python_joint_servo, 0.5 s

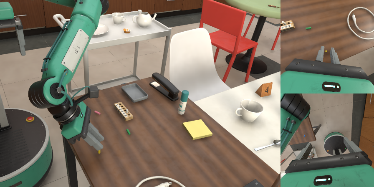R joints 112 2 -96 77 -67 90 -106, 568 104 1058, 0 0 -100, 0 -100 0, 110. L joints 95 27 -117 75 66 -80 -65, 758 294 829, 29 51 -81, 87 -49 0, 21. Torso joints 553. Camera 1239 84 1386, -66 47 -58, 52 85 8
right.servo_j([1.959, 0.042, -1.682, 1.351, -1.176, 1.568, -1.854])
right.gripper.move(0.110)
left.servo_j([1.665, 0.464, -2.050, 1.304, 1.160, -1.402, -1.131])
left.gripper.move(0.021)
torso.move(0.553)

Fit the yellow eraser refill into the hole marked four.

right.servo_j([1.958, 0.041, -1.682, 1.350, -1.176, 1.568, -1.855])
left.servo_j([1.648, 0.462, -2.051, 1.300, 1.149, -1.393, -1.119])
